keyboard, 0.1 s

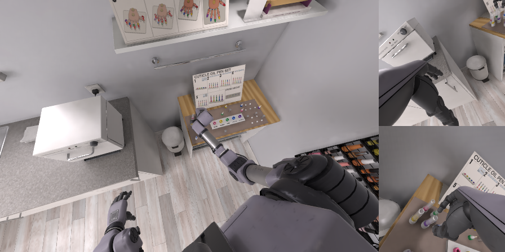R 66 837 429, 0 100 0, -12 0 99, 19, tips 15 22 124, 22 68 126, 5 44 74, -11 40 66, -27 38 59. L -290 730 -113, 0 100 0, 41 0 -91, 96, tips 15 12 123, 26 -105 124, 5 -106 125, -16 -106 122, -40 -102 103. Base. Camera 960, 0 92 40, 100 0 0

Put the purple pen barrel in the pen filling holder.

R> x15 thumb 0 2 0 index 0 2 0
